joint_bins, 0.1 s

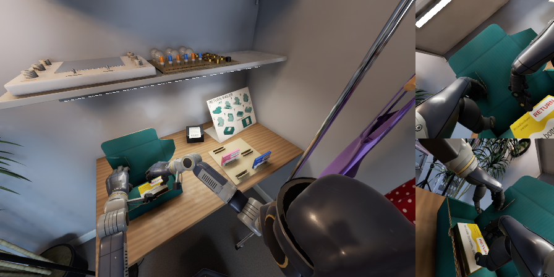R joints 29 29 -48 84 57 -55 -40, 554 -29 69, 22 29 -93, 56 75 37, 40, tips 16 19 124, 21 73 125, 4 74 125, -12 74 122, -27 77 109. L joints -57 13 46 96 -17 -27 7, 596 72 115, 64 -7 -76, -76 9 -65, 55, tips 15 -14 125, 21 -84 125, 4 -83 125, -13 -80 122, -28 -84 110. Torso joints 580. Base. Camera 104 -45 652, 66 -40 -64, -52 -86 0

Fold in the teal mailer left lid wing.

128 128 128 128 128 128 128 96 127 129 129 128 127 128 128 128 128 128 128 128 128 127 128 113 121 131 135 104 119 155 255 128 132 127 128 120 125 127 126 128 128 121 128 128 125 126 128 128 128 128
